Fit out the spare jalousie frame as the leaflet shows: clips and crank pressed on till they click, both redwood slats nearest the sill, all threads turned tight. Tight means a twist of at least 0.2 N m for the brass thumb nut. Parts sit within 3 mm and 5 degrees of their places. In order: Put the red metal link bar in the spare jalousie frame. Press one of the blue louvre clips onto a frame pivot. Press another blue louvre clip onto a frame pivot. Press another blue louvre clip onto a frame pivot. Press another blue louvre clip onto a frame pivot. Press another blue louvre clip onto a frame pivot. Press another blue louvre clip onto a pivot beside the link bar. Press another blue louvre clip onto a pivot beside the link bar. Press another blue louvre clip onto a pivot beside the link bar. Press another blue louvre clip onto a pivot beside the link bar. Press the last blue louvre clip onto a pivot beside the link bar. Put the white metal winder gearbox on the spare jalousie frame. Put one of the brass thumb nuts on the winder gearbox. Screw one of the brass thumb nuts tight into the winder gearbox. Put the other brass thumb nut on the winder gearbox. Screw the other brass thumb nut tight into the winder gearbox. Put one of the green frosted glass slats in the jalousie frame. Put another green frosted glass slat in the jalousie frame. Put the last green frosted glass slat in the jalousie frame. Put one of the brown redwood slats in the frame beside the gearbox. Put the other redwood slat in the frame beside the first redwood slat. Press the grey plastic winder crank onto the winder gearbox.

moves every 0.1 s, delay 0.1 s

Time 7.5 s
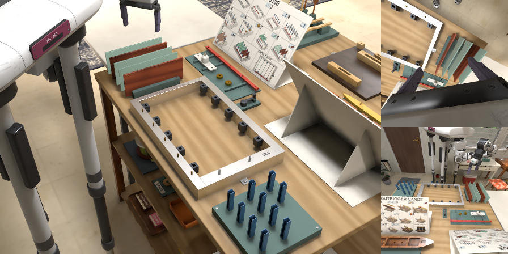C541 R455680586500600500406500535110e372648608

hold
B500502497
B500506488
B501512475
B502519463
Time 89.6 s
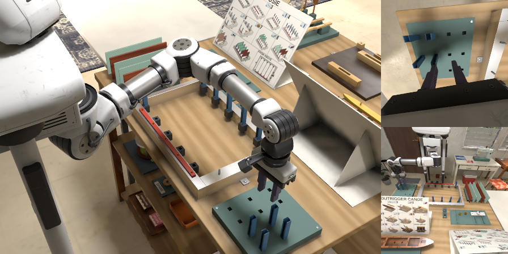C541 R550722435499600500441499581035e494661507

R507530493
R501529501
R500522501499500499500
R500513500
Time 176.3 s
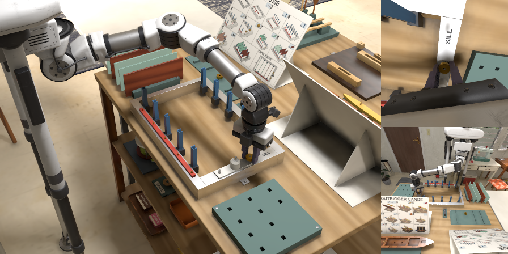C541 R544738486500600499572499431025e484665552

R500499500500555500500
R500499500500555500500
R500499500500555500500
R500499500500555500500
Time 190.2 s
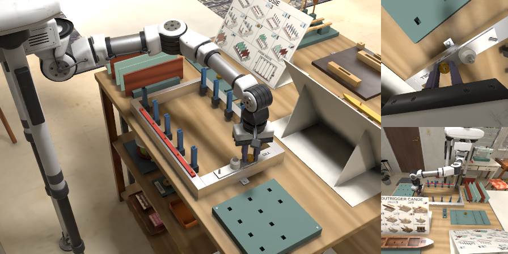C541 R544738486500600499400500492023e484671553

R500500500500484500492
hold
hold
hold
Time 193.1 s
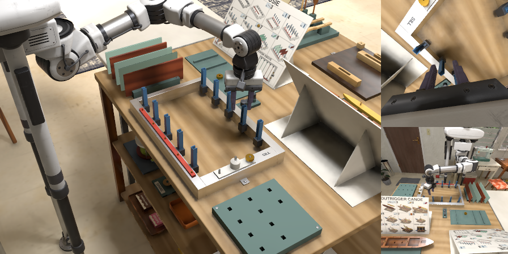C541 R538717527501600499400501495042e470660582

R493500564501495501500
R493500563501495500500
R492500563500495500503
R492500563500495500500
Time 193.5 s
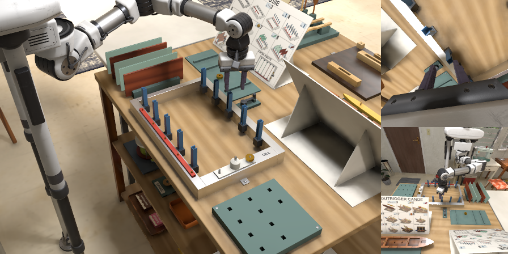C541 R534717554500600500401500488045e457659597

R493500564500495501500
R493500563501495501500
R492501563501495500503
R492502563501495500500
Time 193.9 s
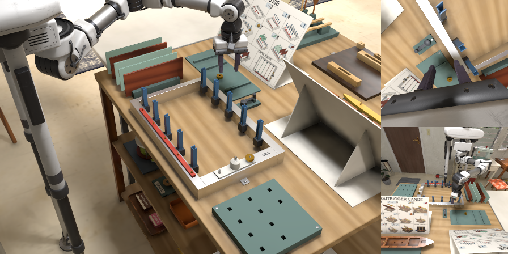C541 R530717581500600500402500481048e446660606

R493505563500495500500
R494517558500496500500
R494531550500496500500
R495542533
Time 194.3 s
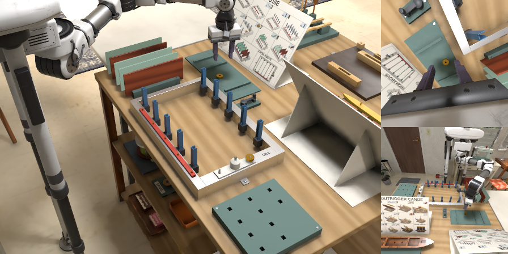C541 R527722606500600499403500474048e438663611

R498544518501499500500
R499538507
R500528502
R500516500
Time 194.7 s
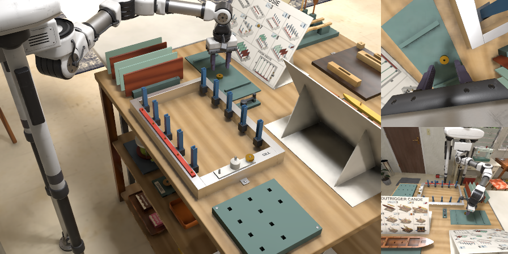C541 R525739614500600500404500473048e436672613

R500508499
hold
hold
hold
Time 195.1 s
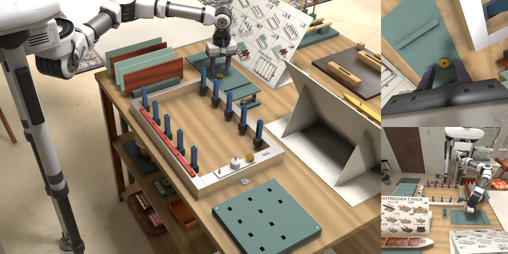C541 R525742613500600500404500473048e437674614

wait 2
R500507500
R501514500500500500492
R501517500
R500514500
hold
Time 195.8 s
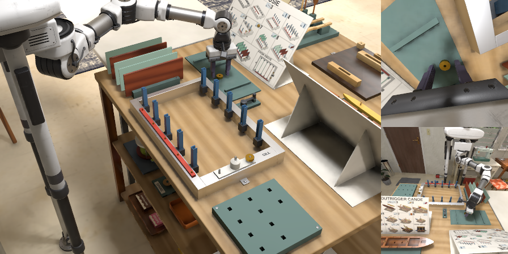C541 R526747613500600500404500473048e437676613

R500502500
hold
R500501500500500499460
hold
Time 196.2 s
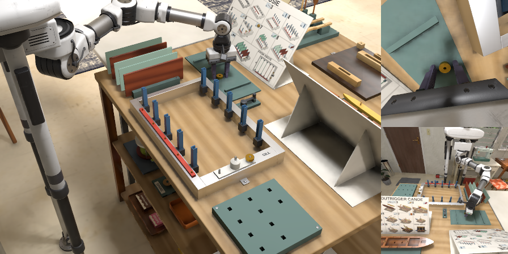C541 R526749613500600500404500473040e437677613

hold
hold
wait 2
R500486500
R500470500
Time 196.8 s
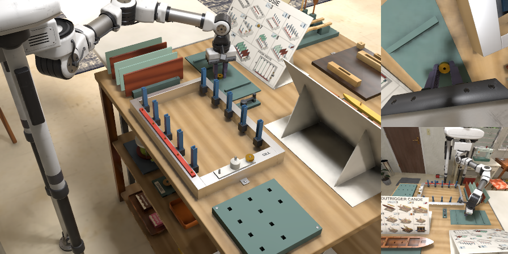C541 R526749613501600500404501473025e437678614

R500453499500499500500
R500444496500497501500
R499442485500491501500
R498449470500484500500
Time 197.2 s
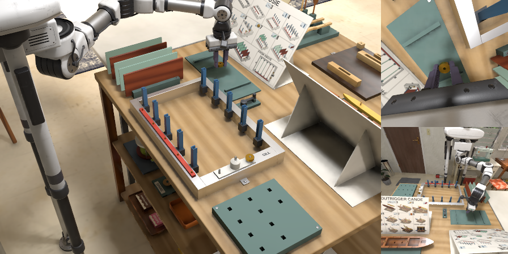C541 R526731613500600500404501471025e436669613

R497466454500476500500
R497483443499470500500
R496496437499466500500
R496501436499465500500
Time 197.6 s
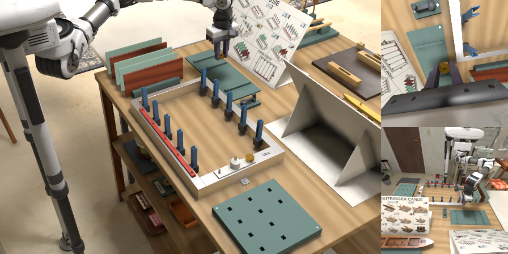C541 R525716595500600500419500442025e437658611

R496503435500465500500
R496504435500465500500
R496504435499465500500
R496504436499465500500
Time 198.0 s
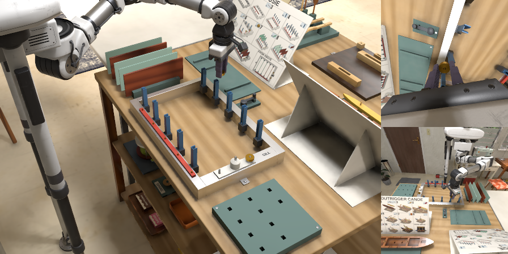C541 R524717568500600501458501409025e443653606

R496504436500465500500
R496504436500465500500e527498476
R496503436500464500500e529505475
R496504436499464500500e529502471
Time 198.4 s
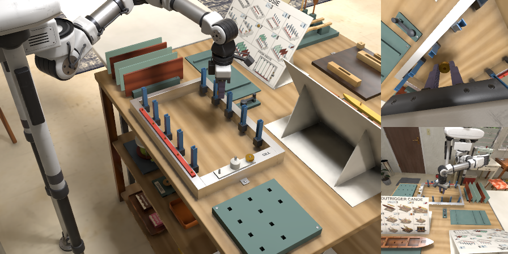C541 R523719540500600501507501400025e454650596

R496504436500465500500e528495465
R496503436500465500500e527496462
R496503436500465500500e528507462
R496504436500465500500e527509459
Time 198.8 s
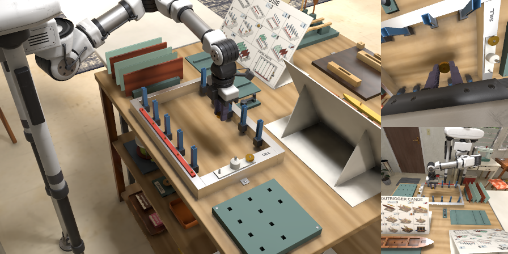C541 R522720513500600500555500417025e466650582

R496505436500465499500
R496505437500465499500
R496508443500469500500
R497513453500474500500
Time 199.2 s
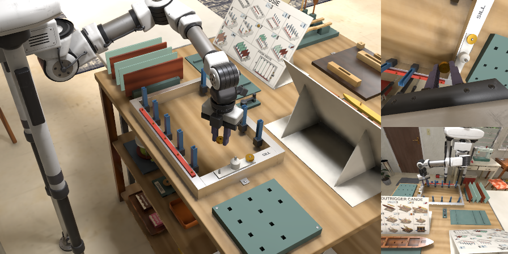C541 R521722486500600500589500454025e477651563

R498518471499484500500
R499520487499493499500
R500515497
R500508500
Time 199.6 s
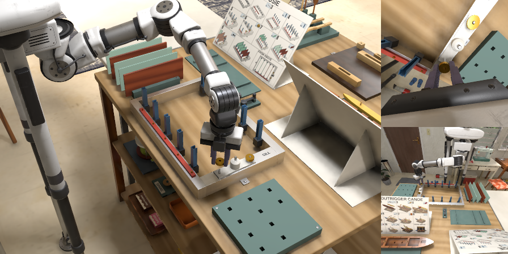C541 R520729472500600500598500479025e481654551

R500503501
hold
hold
hold
hold
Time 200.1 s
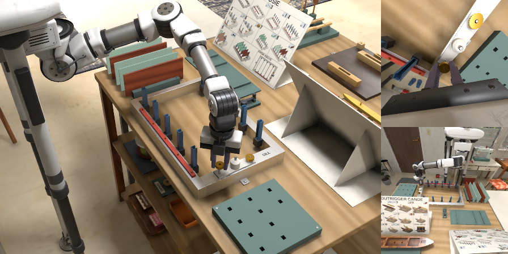C541 R520732472500600500598500479025e482655551

R500501500
R500503500
R500504500
R500505499
R500505499
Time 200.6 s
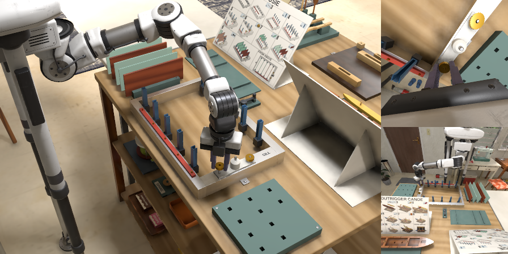C541 R520733472500600500598500479025e482655551

R500505500
R500505500
R500505500
R500505500
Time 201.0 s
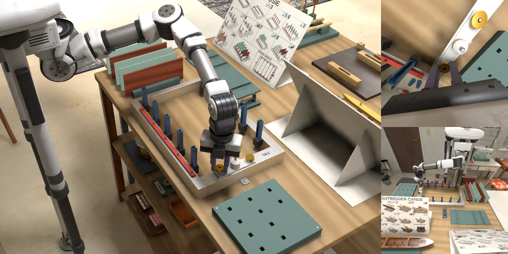C541 R520735472500600500598500479025e482657551

R500505500
R500504500
hold
hold
R500502500500521500500
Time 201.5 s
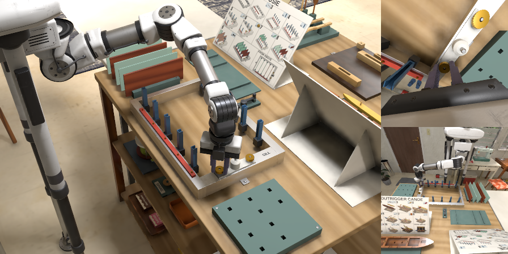C541 R520736472500600500598500479025e482657551

R500502500500543500500
R500502500500553500500
R500502500500554500500
R500502500500554500500
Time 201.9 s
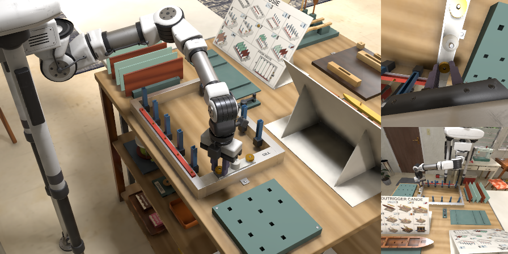C541 R520736472500600500576500435025e483660552

R500502500500553500500
R500502500500553500500
R500502500501554500500
R500502500501554500500
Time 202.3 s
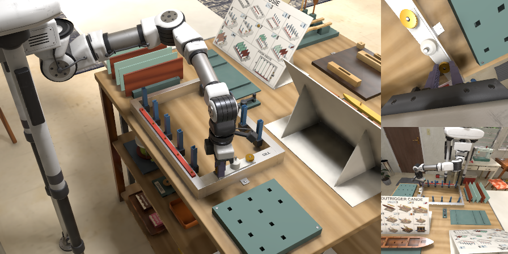C541 R520736472500600500510500400025e483663552

R500502500500554500500
R500502500500554500500
R500502500500554500500
R500502500500554500500
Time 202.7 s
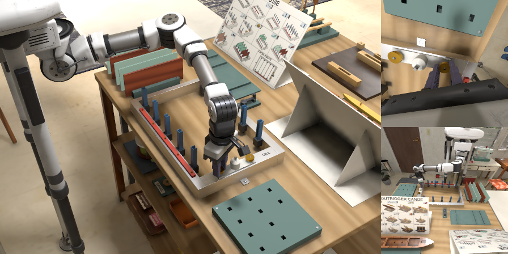C541 R520736472500600500437500422025e483666553

R500502500500554500500
R501502500500554500500
R501502500501554500500
R501502500500554499500
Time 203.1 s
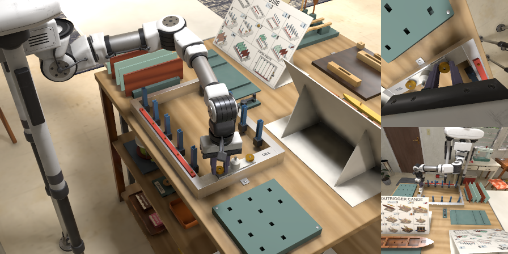C541 R520737472500600500401500489025e484668553

R501502500500554499500
R501502500500554500500
R501502500500554500500
R501502500500554499500
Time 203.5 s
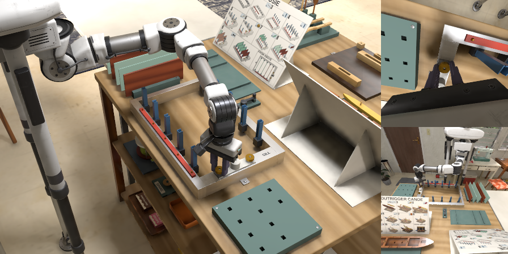C541 R520737472501600500422501562025e484670554

R501502500500553499500
R501502500500553500500
R501502500500554500500
R501502500500554499500
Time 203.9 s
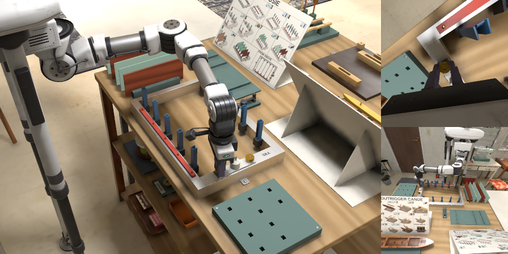C541 R520737472500600499487501599025e484671554

R501502500500554499500
R501502500500554500500
R501502500500550500500
R501502500500532500500
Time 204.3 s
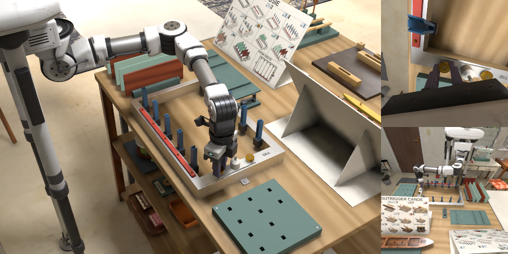C541 R520737472500600499560501580025e484673554

R501502500500513500500
hold
hold
R500500500
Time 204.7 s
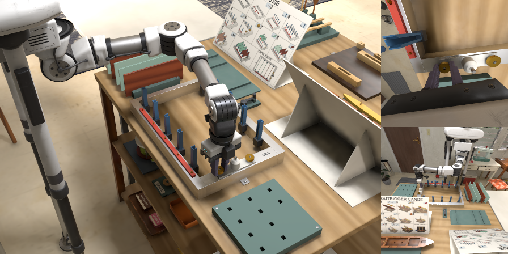C541 R520737472500600499581501559025e484673554

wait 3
R501501500500497500510
R501502500500491500509
R501502500500473500500
R501502500500454500500
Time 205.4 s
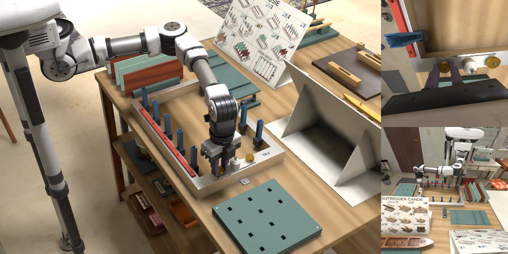C541 R520737472500600499577501564025e484673554

R500501500500445500500
R499500500500443500500
R500500500500443500500
R500500500500443500500
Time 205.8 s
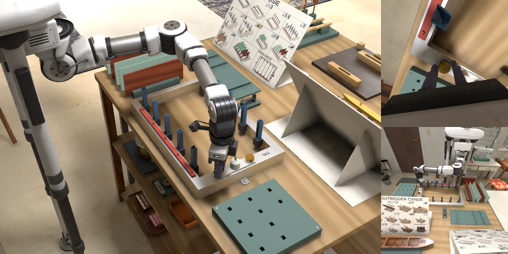C541 R520737472500600499515501599034e484672554

R500500500500443500500
R500500500500443500500
R500500500500443500500
R500500500500443500500
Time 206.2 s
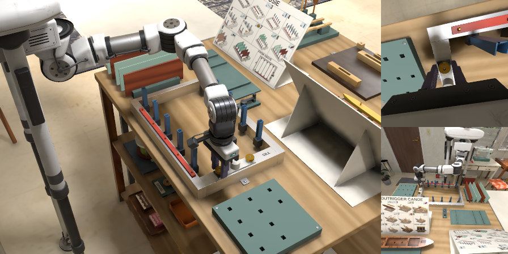C541 R520737472501600500437501577034e484670554

R500500500499443500500
R500500500499443500500
R500500500500443500500
R500500500500443500500
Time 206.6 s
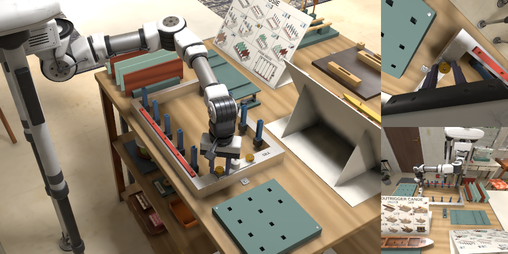C541 R520737472501600500400501505034e484668554

R500500500500443500500
R500500500500443500500
R500500500500443500500
R500500500500443500500
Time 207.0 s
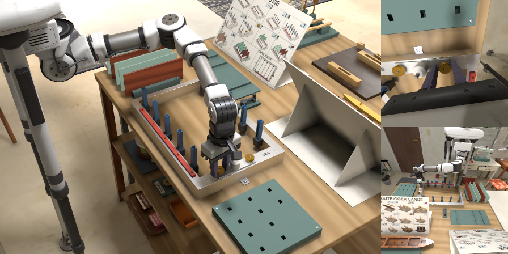C541 R520737472500600500429501429034e483665552

R500500500500443500500
R500500500500443500500
R500500500500443500500
R500500500500443500500
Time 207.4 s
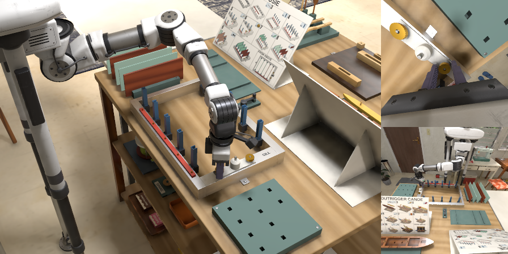C541 R520737472500600500505500400034e483662552

R500500500500443500500
R500500500500445500466
R500500500500456500500
R499500500500470500500
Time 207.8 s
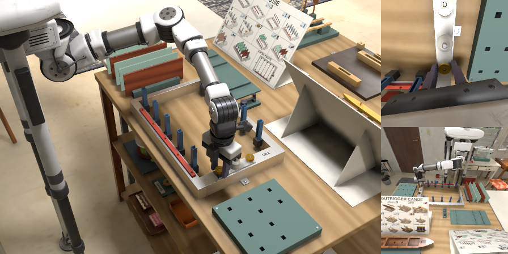C541 R520737472500600500576500436034e482658551

R500500500500485500500
R500500500500495500500
R500500500
hold
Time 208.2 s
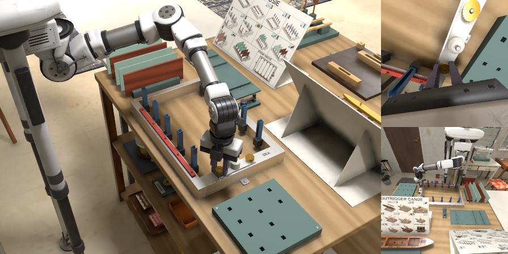C541 R520737472500600500591500460023e482657550

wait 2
R500500500500523500500
R500500500500545500500
R500500500500554500500
R500500500500554500500
